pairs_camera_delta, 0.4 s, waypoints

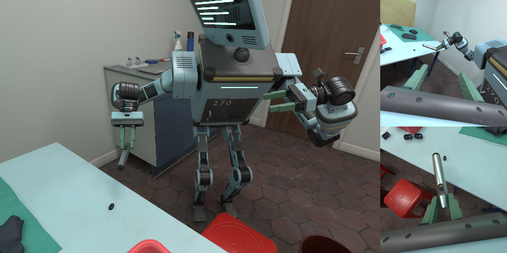R -228 68 754, 4 98 -21, -99 2 -11, 22. L 265 -80 689, -98 15 16, 4 -59 81, 71. Camera 1222, 3 -90 -44

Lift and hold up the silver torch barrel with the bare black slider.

R: position x=+95 y=-5 z=-26 rotation rx=+0.3 ry=-14.4 rz=-7.6 grip=-22 | L: position x=-15 y=+34 z=-6 rotation rx=-3.5 ry=+11.0 rz=-2.0 grip=-12
